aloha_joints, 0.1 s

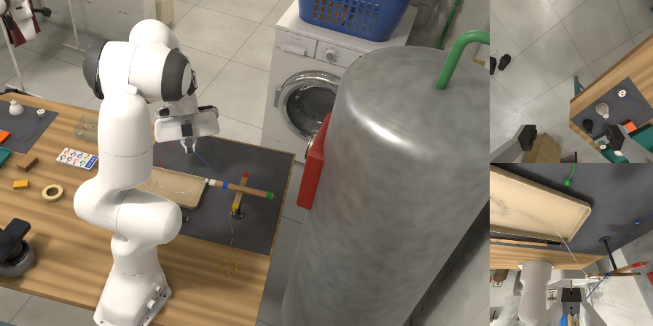R joints 1 10 9 132 -18 74 -186, 459 -342 165, -49 -36 -79, 48 -87 10, 0. L joints -64 67 84 97 -68 79 -189, 722 419 227, 6 -2 -100, -62 -79 -2, 80. Camera -525 -775 1218, 68 17 -72, 32 -95 7
[-1.124, 1.164, 1.470, 1.685, -1.184, 1.372, -3.292, 1.00, 0.020, 0.171, 0.151, 2.299, -0.308, 1.294, -3.252, 0.00]

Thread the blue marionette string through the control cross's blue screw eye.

[-1.124, 1.164, 1.470, 1.685, -1.184, 1.372, -3.292, 1.00, 0.062, 0.218, 0.200, 2.236, -0.297, 1.289, -3.283, 0.00]
